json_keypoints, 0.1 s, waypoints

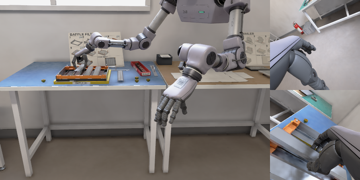R 591 -493 854, 11 4 -99, 85 -52 7, 36, tips 15 21 124, 23 71 126, 5 72 125, -12 42 57, -28 39 51. L 594 425 885, 0 0 -100, -100 0 0, 96, tips 15 12 123, 26 -105 124, 5 -106 125, -16 -106 122, -40 -102 103. Base. Camera 1071 926 1225, -51 -79 -34, -84 54 1
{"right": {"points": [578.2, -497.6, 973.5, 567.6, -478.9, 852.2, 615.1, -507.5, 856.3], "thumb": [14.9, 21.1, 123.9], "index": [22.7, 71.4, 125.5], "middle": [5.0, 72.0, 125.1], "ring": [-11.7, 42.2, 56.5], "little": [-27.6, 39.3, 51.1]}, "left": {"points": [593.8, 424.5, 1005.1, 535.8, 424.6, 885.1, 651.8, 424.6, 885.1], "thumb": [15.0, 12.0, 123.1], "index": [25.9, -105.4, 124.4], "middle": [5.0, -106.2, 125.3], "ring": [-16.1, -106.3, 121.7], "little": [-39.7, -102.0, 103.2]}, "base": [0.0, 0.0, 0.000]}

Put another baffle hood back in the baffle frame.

{"right": {"points": [578.5, -498.0, 966.4, 574.4, -483.1, 845.7, 609.2, -504.1, 848.8], "thumb": [16.0, 32.5, 121.7], "index": [21.9, 65.0, 123.8], "middle": [5.0, 66.6, 123.2], "ring": [-11.4, 40.9, 57.9], "little": [-27.2, 38.9, 51.8]}, "left": {"points": [593.7, 424.3, 1004.5, 535.8, 424.3, 884.5, 651.8, 424.3, 884.5]}, "base": [-0.3, 0.2, 0.000]}
